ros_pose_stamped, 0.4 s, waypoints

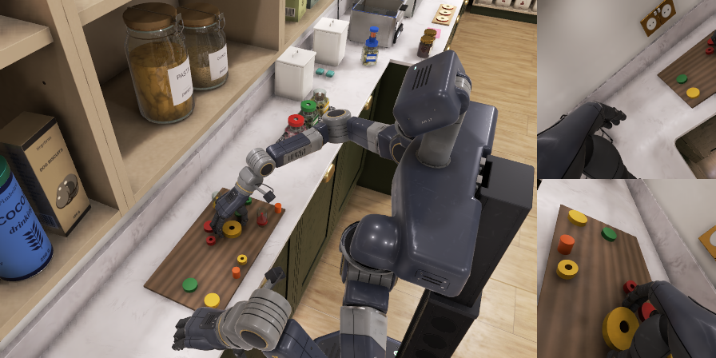R 525 24 26, 0 0 -100, 56 83 0, 64, tips 15 7 125, 23 86 126, 7 85 126, -9 40 66, -21 39 59. L 299 458 259, 0 0 -100, -100 0 0, 96, tips 15 12 123, 21 -106 124, 4 -106 125, -13 -107 122, -28 -104 102. Base. Camera 37 760 1047, 32 -66 -68, -90 -44 0
right_pose: {position: {x: 0.5252, y: 0.0241, z: 0.0264}, orientation: {x: 0.294, y: 0.956, z: -0.001, w: 0.002}}
right_gripper: {position: 0.0640}
right_thumb: {thumb_x: 0.0150, thumb_y: 0.0069, thumb_z: 0.1245}
right_index: {index_x: 0.0234, index_y: 0.0865, index_z: 0.1256}
right_middle: {middle_x: 0.0065, middle_y: 0.0854, middle_z: 0.1256}
right_ring: {ring_x: -0.0094, ring_y: 0.0396, ring_z: 0.0659}
right_little: {little_x: -0.0210, little_y: 0.0393, little_z: 0.0594}
left_pose: {position: {x: 0.2990, y: 0.4581, z: 0.2587}, orientation: {x: 0.707, y: -0.707, z: -0.001, w: 0.001}}
left_gripper: {position: 0.0960}
left_thumb: {thumb_x: 0.0151, thumb_y: 0.0120, thumb_z: 0.1231}
left_index: {index_x: 0.0211, index_y: -0.1057, index_z: 0.1242}
left_middle: {middle_x: 0.0040, middle_y: -0.1062, middle_z: 0.1253}
left_ring: {ring_x: -0.0125, ring_y: -0.1069, ring_z: 0.1215}
left_little: {little_x: -0.0281, little_y: -0.1044, little_z: 0.1022}
base: {forward: 0.0000, left: 0.0000, turn_left: 0.000}

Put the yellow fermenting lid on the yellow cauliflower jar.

right_pose: {position: {x: 0.5251, y: 0.0239, z: 0.0266}, orientation: {x: 0.294, y: 0.956, z: -0.002, w: 0.002}}
right_gripper: {position: 0.0514}
right_thumb: {thumb_x: 0.0150, thumb_y: 0.0111, thumb_z: 0.1245}
right_index: {index_x: 0.0234, index_y: 0.0789, index_z: 0.1256}
right_middle: {middle_x: 0.0065, middle_y: 0.0777, middle_z: 0.1257}
right_ring: {ring_x: -0.0094, ring_y: 0.0396, ring_z: 0.0660}
right_little: {little_x: -0.0209, little_y: 0.0394, little_z: 0.0594}
base: {forward: -0.0001, left: -0.0001, turn_left: 0.000}
